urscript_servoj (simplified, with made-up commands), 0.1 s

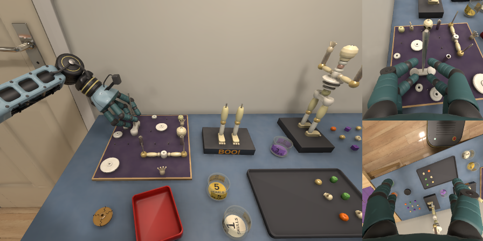R joints 162 45 -125 85 -45 116 125, 381 -280 298, 0 0 -100, 0 100 0, 112, tips 19 -66 131, 19 66 131, -19 66 131, -19 -66 131. L joints 98 75 -93 82 -48 79 -160, 513 338 60, 18 -67 -72, -97 -26 1, 17, tips 19 17 131, 19 -16 131, -19 -16 130, -19 17 131. Torso joints 448. Base. Head 20 37. Camera 134 30 402, 75 27 -61, 34 -94 0
right: servoj([2.8335, 0.7925, -2.1870, 1.4886, -0.7881, 2.0174, 2.1756])
right: rq_move(0)
right: set_thumb([0.019, -0.066, 0.131])
right: set_index([0.019, 0.066, 0.131])
right: set_middle([-0.019, 0.066, 0.131])
right: set_ring([-0.019, -0.066, 0.131])
left: servoj([1.7167, 1.3057, -1.6178, 1.4247, -0.8304, 1.3838, -2.7908])
left: rq_move(217)
left: set_thumb([0.019, 0.017, 0.131])
left: set_index([0.019, -0.016, 0.131])
left: set_middle([-0.019, -0.016, 0.130])
left: set_ring([-0.019, 0.017, 0.131])
set_torso([0.448])
set_base([0.000, 0.000, 0.0000])
set_head([0.3460, 0.6495])

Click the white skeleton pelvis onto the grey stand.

left: servoj([1.7502, 1.2925, -1.6645, 1.4468, -0.8214, 1.3492, -2.7748])
left: rq_move(221)
left: set_thumb([0.019, 0.014, 0.131])
left: set_index([0.019, -0.014, 0.131])
left: set_middle([-0.019, -0.014, 0.131])
left: set_ring([-0.019, 0.015, 0.131])
